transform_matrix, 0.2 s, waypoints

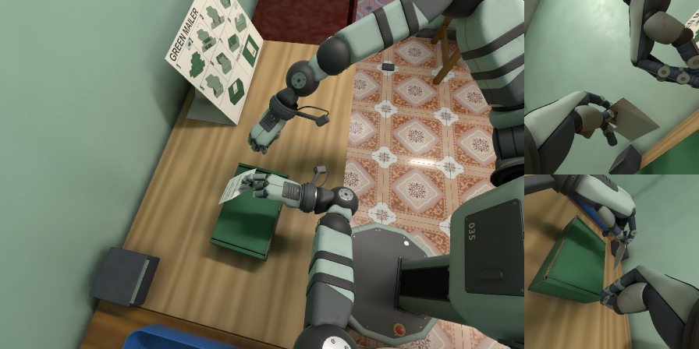R 577 -141 952, 17 1 -99, 50 86 9, 0, tips 12 36 104, 19 42 106, 4 41 105, -11 42 102. L 569 -22 979, 84 10 -53, -53 -10 -85, 0, tips 15 -56 98, 19 -61 105, 2 -16 87, -8 -36 46. Base. Camera 450 149 1510, 18 -36 -92, -95 -29 -7
right matrix: -0.851 0.496 0.172 0.577 0.504 0.863 0.007 -0.141 -0.145 0.093 -0.985 0.952; gripper: 0.000; thumb: 0.012 0.036 0.104; index: 0.019 0.042 0.106; middle: 0.004 0.041 0.105; ring: -0.011 0.042 0.102
left matrix: 0.136 -0.526 0.840 0.569 -0.990 -0.095 0.101 -0.022 0.027 -0.845 -0.533 0.979; gripper: 0.000; thumb: 0.015 -0.056 0.098; index: 0.019 -0.061 0.105; middle: 0.002 -0.016 0.087; ring: -0.008 -0.036 0.046
base: 0.000 0.000 0.000

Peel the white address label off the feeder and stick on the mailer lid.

right matrix: -0.851 0.496 0.172 0.577 0.504 0.864 0.007 -0.141 -0.145 0.092 -0.985 0.952; thumb: 0.012 0.038 0.103; index: 0.018 0.040 0.105; middle: 0.003 0.040 0.105
left matrix: 0.136 -0.518 0.845 0.562 -0.980 -0.194 0.039 -0.023 0.144 -0.833 -0.534 0.954; thumb: 0.013 -0.070 0.088; index: 0.018 -0.042 0.099; middle: 0.002 -0.019 0.091
